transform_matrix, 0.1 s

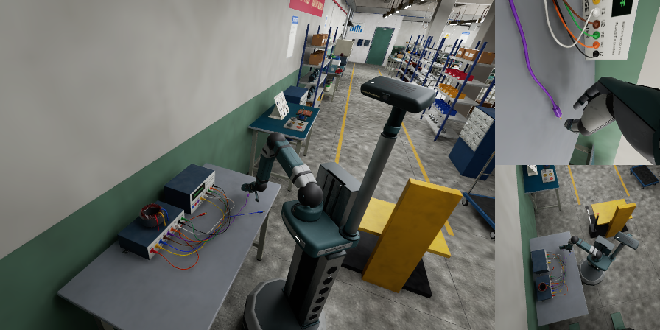R 121 -565 48, -44 -52 -73, 77 -63 -2, 15, tips 15 26 124, 15 67 125, 6 44 74. Base. Camera 698 741 1108, -33 -79 -51, -94 34 8
matrix: 0.456 0.774 -0.440 0.121 0.577 -0.633 -0.516 -0.565 -0.678 -0.019 -0.735 0.048; gripper: 0.015; thumb: 0.015 0.026 0.124; index: 0.015 0.067 0.125; middle: 0.006 0.044 0.074
base: 0.000 0.000 0.000

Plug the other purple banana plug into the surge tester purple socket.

matrix: 0.453 0.775 -0.440 0.121 0.578 -0.632 -0.517 -0.565 -0.679 -0.020 -0.734 0.046; gripper: 0.013; thumb: 0.015 0.028 0.124; index: 0.015 0.066 0.125
